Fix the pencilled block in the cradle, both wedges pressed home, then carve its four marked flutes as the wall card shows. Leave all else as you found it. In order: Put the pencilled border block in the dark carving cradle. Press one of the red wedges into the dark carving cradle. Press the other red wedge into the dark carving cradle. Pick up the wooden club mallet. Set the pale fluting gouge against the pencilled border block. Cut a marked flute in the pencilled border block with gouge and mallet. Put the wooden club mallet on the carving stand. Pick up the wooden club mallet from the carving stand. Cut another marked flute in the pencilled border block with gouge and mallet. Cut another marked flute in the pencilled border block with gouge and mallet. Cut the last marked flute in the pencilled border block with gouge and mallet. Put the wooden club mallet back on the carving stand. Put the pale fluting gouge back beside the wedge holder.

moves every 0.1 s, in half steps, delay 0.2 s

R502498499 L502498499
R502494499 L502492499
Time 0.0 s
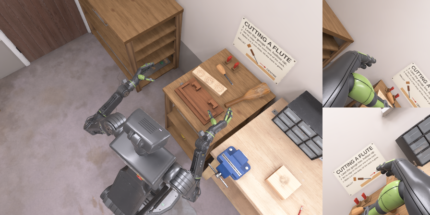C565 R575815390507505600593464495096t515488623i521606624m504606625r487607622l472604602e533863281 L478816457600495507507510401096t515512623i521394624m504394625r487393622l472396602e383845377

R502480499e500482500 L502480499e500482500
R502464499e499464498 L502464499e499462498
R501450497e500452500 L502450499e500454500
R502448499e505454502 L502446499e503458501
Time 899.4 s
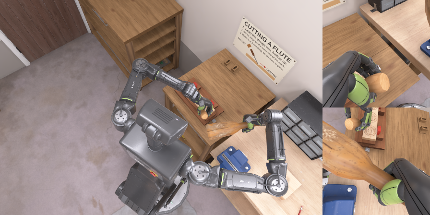C565 R603804356491590457476540588000t514548620i521549625m504544622r488547622l473548608e612765282 L555825387501589454409482463028t492476620i522436624m505430625r488426622l473433609e463771434

hold
hold
L496494500
L494490501
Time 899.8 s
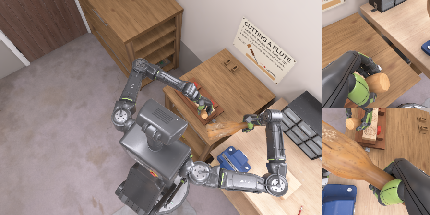C565 R603804356491590456476540588000t514548620i521549625m504544622r488547622l473548608e612765282 L555826388501589454409482463028t493476621i522436624m505430625r488426622l473433609e463771434

L494494501
L495502498
L496504497
hold
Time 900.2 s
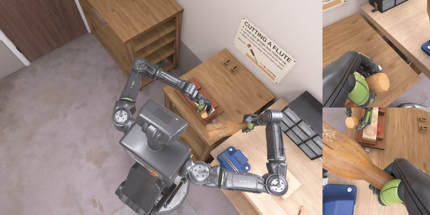C565 R603804356491590456476540588000t514548620i521549625m504544622r488547622l473548608e612765282 L555825388501589454409482463028t492476620i522436624m505430625r488426622l473433609e462771434

hold
hold
R493472463498486513500
R490462444495478516500 L497500499
R487508518502506504500t507533478i496467479
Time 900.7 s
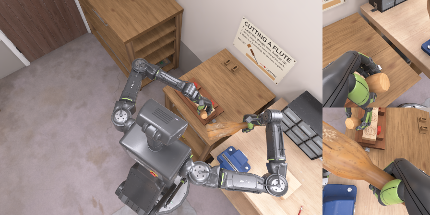C565 R603804356491590457476540588000t514548620i521549625m504544622r488547622l473548608e612765282 L555826388501589454409482463028t492476621i522436624m505430625r488426622l473433609e462771434

R483572620511542487500
R480608679517562477500
R481592658515554478500e502520597 Lt511466489i498514495m500512495l501502500
R494498510503504501500 L496498500
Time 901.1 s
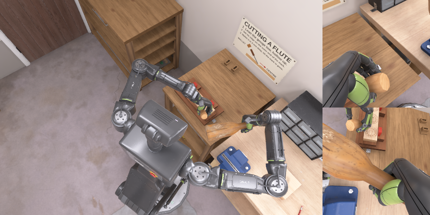C565 R601808360489591459482538590000t514548620i521548625m504544622r488547622l473548608e612766285 L555826387501589454409482463028t493476621i522436624m505430625r488426622l473433609e462771434

R511396356489454526500t508535477i496472482
R514392336489452526500t508534478i496472481
R501442413498474517500t507533479i496469480
Lt515467491i499512496m500510496l500503500
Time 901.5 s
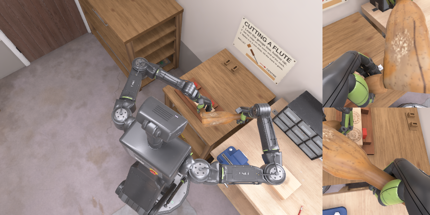C565 R601810366489591459486539591000t514548620i521548625m504544622r488547622l473548608e613766287 L555826389501589454409482464026t489476619i522437624m505431625r488426622l474431609e462771434

R499494510
hold
hold
hold
